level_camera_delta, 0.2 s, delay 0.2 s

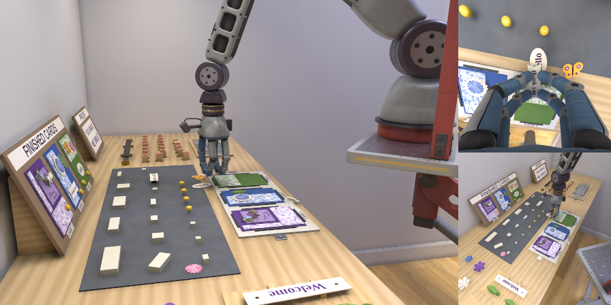R -42 306 1029, 0 100 0, -42 0 91, 6, tips 18 -9 147, 18 13 146, -18 12 147, -18 -12 147. Base. Camera 351, 0 24 97, 100 0 0

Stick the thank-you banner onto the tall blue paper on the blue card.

R582505442499419499494t500506497i500492496m500490496r500509496
